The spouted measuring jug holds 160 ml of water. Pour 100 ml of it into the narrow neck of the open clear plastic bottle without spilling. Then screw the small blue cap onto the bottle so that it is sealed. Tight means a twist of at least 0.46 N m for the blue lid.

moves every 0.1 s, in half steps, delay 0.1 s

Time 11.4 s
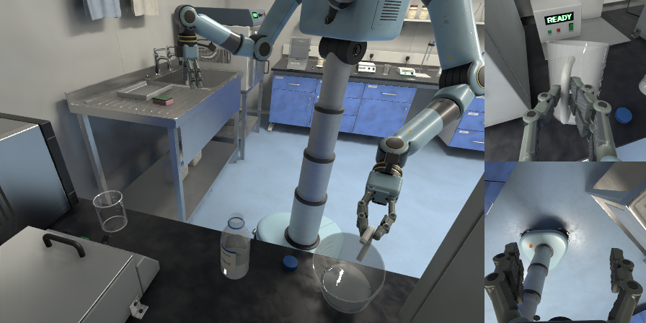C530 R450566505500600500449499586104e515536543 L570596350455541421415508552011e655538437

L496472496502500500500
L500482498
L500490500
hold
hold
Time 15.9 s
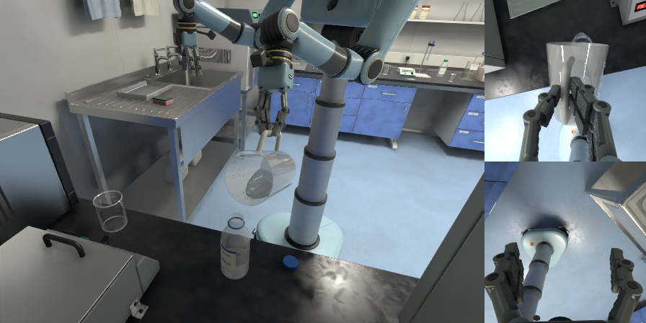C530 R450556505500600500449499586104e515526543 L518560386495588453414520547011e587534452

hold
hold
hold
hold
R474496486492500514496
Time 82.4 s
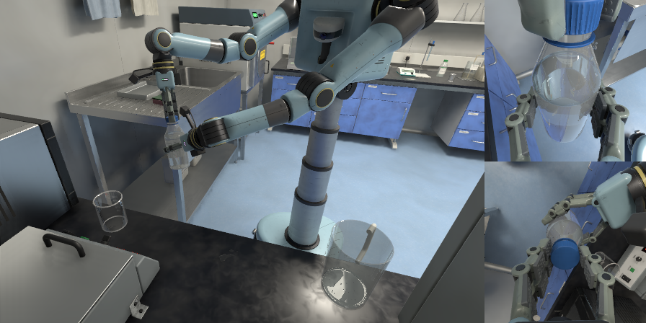C530 R445581451512597479511478403036e499532514 L446605447434552555567507574064e555552444

R502500499512602477500
R502500499514610476500
R503500498514614476500
R504500500513614474500
R504500500513614474500
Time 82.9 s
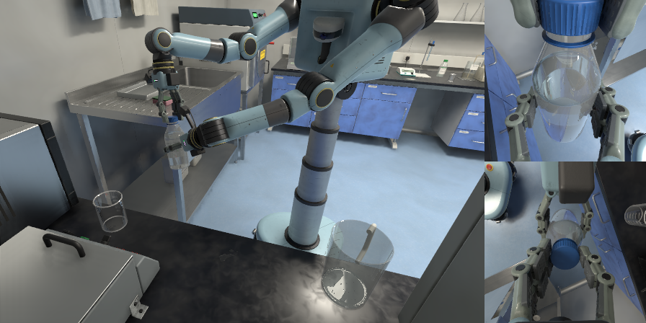C530 R445581451511597480431493428036e499532514 L446604447434552555567507574064e555552444

R503500501513614474500
R502500499513614474500
R504500500513614474500
R504498500515612473500
R504498500515612473500
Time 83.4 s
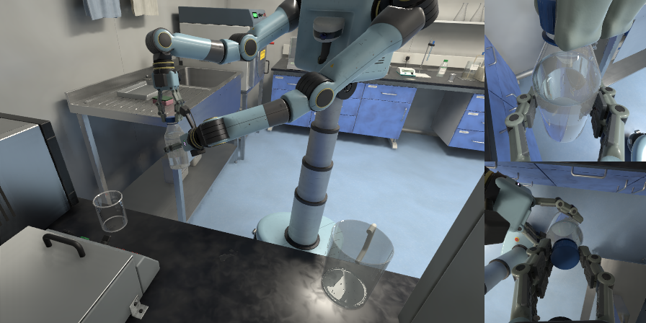C530 R444581451510597479406516529036e500533514 L446604448434552555567507574064e555552444

R504498500512612472500
R504498500512614472500
R504498500512614472500
R506498499512614472500
R505498497510614473500
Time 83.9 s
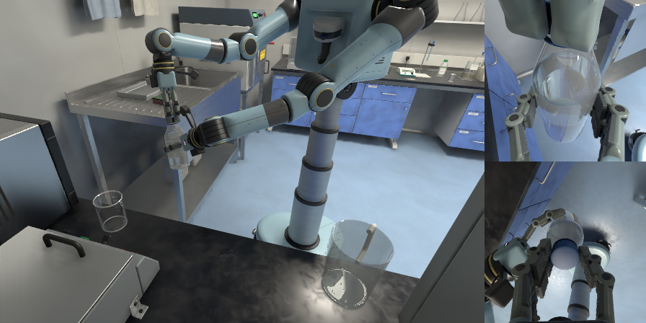C530 R444581451510598481478521595036e499532513 L446604447434552554567508574064e555553444

R505498497510612473500
R503498498508610474500
R503498498509608476500
R503498498509602479500
R503496498509594479500
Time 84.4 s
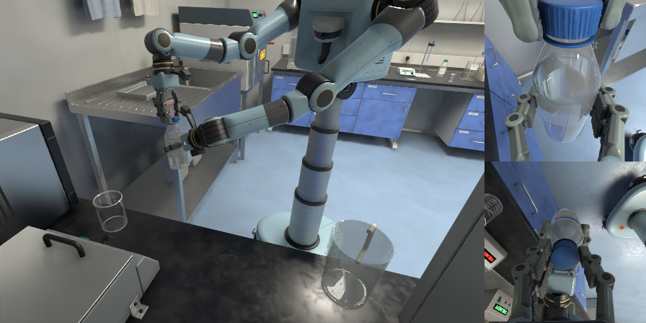C530 R445581451512597481561508578036e499531513 L446604447434551555567508574064e555553444

R502498496508586482500
R501498497507578484500
R502498499506568487500
R502498499506558490500
R501500502504546491500
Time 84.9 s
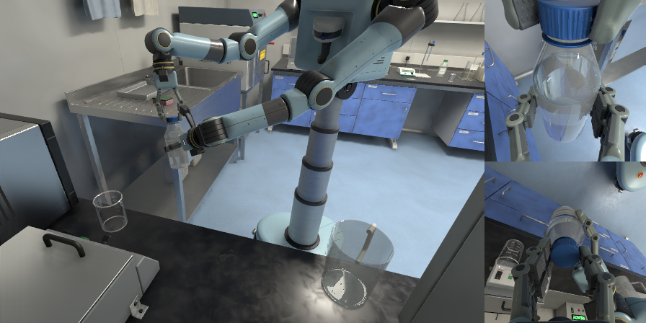C530 R445581451512597479597493525037e499532514 L446604448435552556569507572064e554551443

R501500502505532493500
R503498501502518496500
R502496499 L497498499498496501500
hold
hold
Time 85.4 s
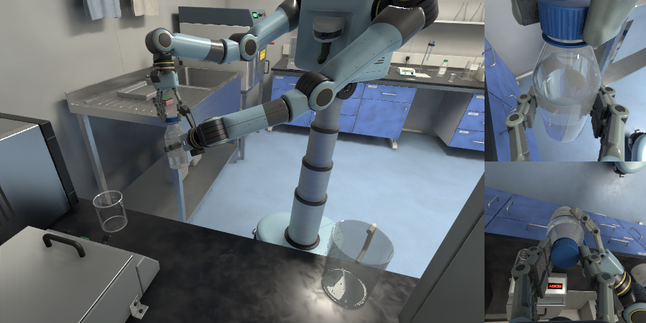C530 R445581451511597479599490507036e500532514 L446604448434551555568507573064e555552443

hold
hold
hold
R503498501502512496500
R502498499503522494500
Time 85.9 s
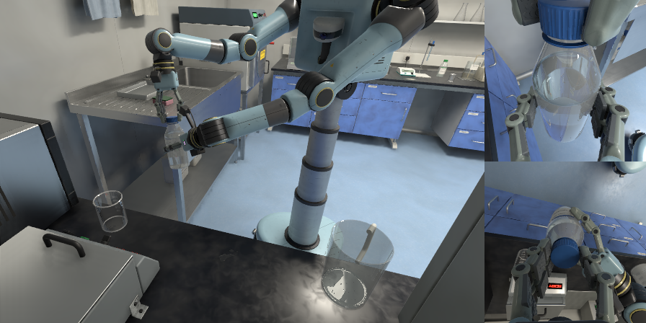C530 R445581451512597479599489505036e499532514 L446604448434551555568508573064e555552444

R502498499503528494500 L500498500
R503498501503528494500
R502498503503528494500 L500498500500496500500
R501498502503526494500
R501500502502522496500
